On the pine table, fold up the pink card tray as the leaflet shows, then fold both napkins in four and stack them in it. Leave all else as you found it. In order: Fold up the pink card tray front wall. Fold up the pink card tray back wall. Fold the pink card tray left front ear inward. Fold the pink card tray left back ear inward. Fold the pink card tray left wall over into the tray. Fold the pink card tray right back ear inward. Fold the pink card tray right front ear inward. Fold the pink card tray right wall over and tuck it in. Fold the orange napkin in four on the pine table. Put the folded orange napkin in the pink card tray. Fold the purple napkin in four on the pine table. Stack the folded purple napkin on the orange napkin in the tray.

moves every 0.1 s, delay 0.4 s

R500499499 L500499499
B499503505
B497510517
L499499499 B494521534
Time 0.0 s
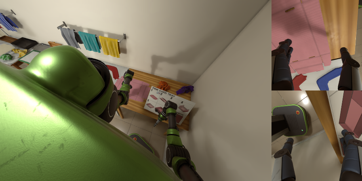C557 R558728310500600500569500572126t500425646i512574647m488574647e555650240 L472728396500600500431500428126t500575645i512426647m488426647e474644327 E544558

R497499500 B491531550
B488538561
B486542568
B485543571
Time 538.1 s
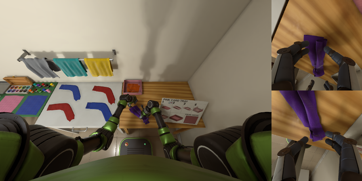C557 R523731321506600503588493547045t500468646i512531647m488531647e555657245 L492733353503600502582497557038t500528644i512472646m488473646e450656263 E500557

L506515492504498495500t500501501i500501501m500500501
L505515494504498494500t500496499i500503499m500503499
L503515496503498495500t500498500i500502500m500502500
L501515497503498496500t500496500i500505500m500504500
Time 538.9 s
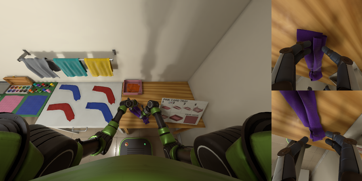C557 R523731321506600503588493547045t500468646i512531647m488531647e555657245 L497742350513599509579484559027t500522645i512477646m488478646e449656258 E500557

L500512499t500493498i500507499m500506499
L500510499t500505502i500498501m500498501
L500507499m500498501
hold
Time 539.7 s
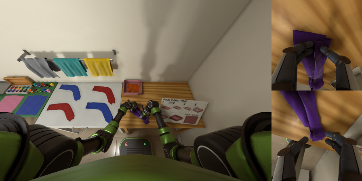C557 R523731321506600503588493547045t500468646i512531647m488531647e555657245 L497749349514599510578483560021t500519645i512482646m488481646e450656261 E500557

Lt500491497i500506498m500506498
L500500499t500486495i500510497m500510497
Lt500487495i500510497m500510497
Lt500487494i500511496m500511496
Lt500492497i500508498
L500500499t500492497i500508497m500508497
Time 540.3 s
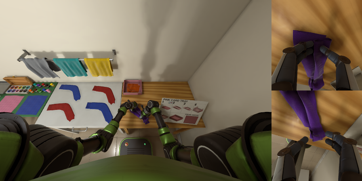C557 R523731321506600503588493547045t500468646i512531647m488531647e555657245 L497750349514599511578483560010t500513643i512486645m488486645e450656262 E500557

Lt500493498i500506498m500507498
Lt500491496i500508497m500509497
Lt500491496i500509497
Lt500490495m500510496
Li500510496
Lm500510496
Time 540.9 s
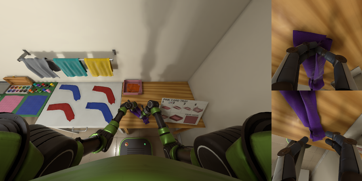C557 R523731321506600503588493547045t500468646i512531647m488531647e555657245 L497750349514599511578483560000t500504641i512493644m488493644e450656262 E500557

hold
Lt500489495m500510496
hold
Li500510496
Lm500511495
hold
Li500511495
Lt500489494
R501500498 L500497500
R503500497500499500500 L500495500
R504501496 L500492501499500501500
R505501496 L500491501499501502500
R506501495500499500500 L500490501498501502500
R507501495 L500489501498501502500
R507501494500498500500 L500488503498500502500
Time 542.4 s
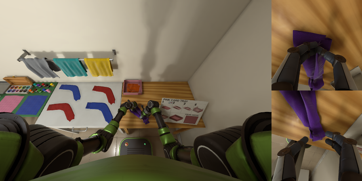C557 R524731320506600503588493547045t500468646i512531647m488531647e555657244 L497749349513599510578483560000t500504641i512494644m488493644e450656261 E500557

R507501494 L500488503498500502500
R508501494 L501488504499500503500
R508501494500499500500 L501488505499501503500
R508501494500498500500 L501489506498501503500
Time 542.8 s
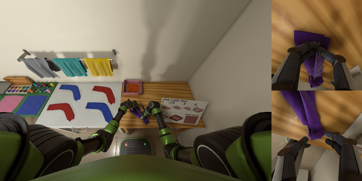C557 R526732319506600503587494548045t500468646i512531647m488531647e555657243 L497746350511599508579486559000t500504641i512494644m488493644e450656262 E500557

R508501493 L501489507
R508501493 L501489507498500502500
R508501494500499499500 L501490508498500502500
R508501494500498499500 L501491508498501503500
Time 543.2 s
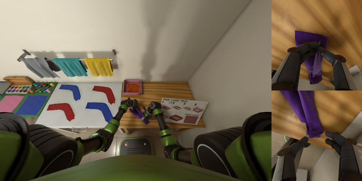C557 R528732317506600503587494549045t500468646i512531647m488531647e555657241 L497742352508599507580489559000t500504641i512494644m488493644e450656263 E500557

R507501495 L501491509
R507501495 L501492508499501502500
R506501495500499500500 L501493508499500502500
R505501495 L500494507499500502500
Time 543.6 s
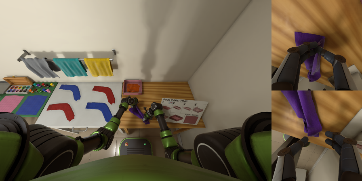C557 R531733316506600503586493551045t500468646i512531647m488531647e556657239 L497739354506600504580493559000t500504641i512494644m488493644e451655265 E500557

R504501496 L501495506
R503500497500499500500 L500496504
hold
hold
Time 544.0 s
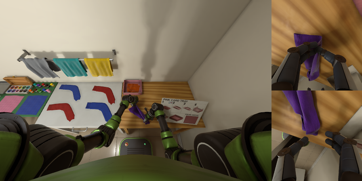C557 R533733314506600503585493552045t500468646i512531647m488531647e556657238 L498737357504600503581495559000t500504641i512494644m488493644e452654268 E500557

hold
L501499501500501500500
L503499503
L505498505500502500500
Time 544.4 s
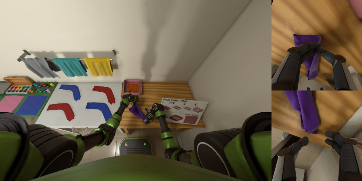C557 R534733314506600503585493553045t500468646i512531647m488531647e556657238 L498736358503600503581496559000t500504641i512494644m488493644e453654270 E500557

L506497507500503500500
L507497508500503500500
L508497508500503500500
L508497509500504500500
L509496510500504500500
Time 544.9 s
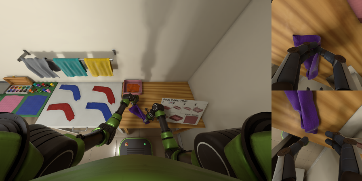C557 R534733314506600503585493553045t500468646i512531647m488531647e556657238 L499736360503600502582496558000t500504641i512494644m488493644e454653272 E500557

L509496510500504500500
L509496511500504500500
L509497510500504500500
L509496510500504500500
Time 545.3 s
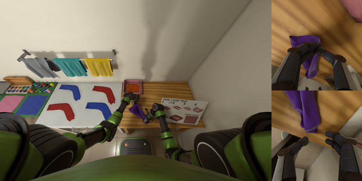C557 R534733314506600503585493553045t500468646i512531647m488531647e556657238 L501735363503600502584496554000t500504641i512494644m488493644e456652276 E500557

L509497509500504500500
L508496510500503500500
L507497509500503500500
L507496509500503500500
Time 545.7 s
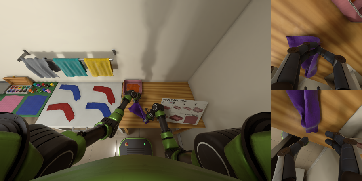C557 R534733314506600503585493553045t500468646i512531647m488531647e556657238 L504734366503600502586496551000t500504641i512494644m488493644e458649281 E500557

L506497507500503500500
L505497506
L503498503
hold
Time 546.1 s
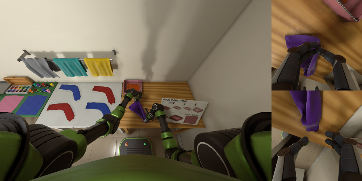C557 R534733314506600503585493553045t500468646i512531647m488531647e556657238 L507734369503600502588497547000t500504641i512494644m488493644e460647285 E500557

hold
hold
R499502499t500501500
R499504500500501501500t500505499i500497500m500497500
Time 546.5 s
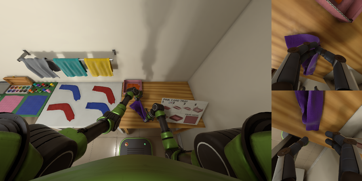C557 R534733314506600503585493553045t500468646i512531647m488531647e555657237 L508733371503600501589497545000t500504641i512494644m488493644e461646288 E500557

R498507501499501502500t500503500
R497508502t500505499i500496499m500496499
R497510502499501502500t500501500i500498500m500498500
R497510502499501503500t500505499i500496499m500496499
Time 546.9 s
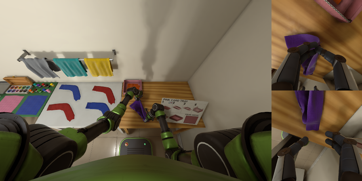C557 R534734314506600503585493553044t500469646i512530647m488530647e555657238 L508733371503600502589497545000t500504641i512494644m488493644e461646288 E500557

R497512502499501503500t500500501i500498500m500498500
R497512502498501503500t500504500i500498500m500497500
R498513501498501503500t500500501i500499501m500499501
R498513501498501503500t500504499i500498500m500498500
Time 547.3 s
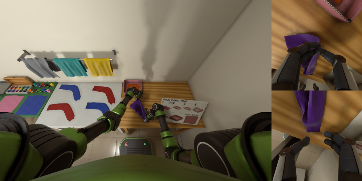C557 R533737314504600502585496552037t500473645i512527646m488527646e555657239 L508733371503600502589497545000t500504641i512494644m488493644e461646288 E500557

R498513501499501503500t500501500i500498500m500499500
R499514500499501503500t500505499i500497499m500497499
R499514500499501502500t500502500i500497500m500497500
R500513499t500503500i500496500m500496500
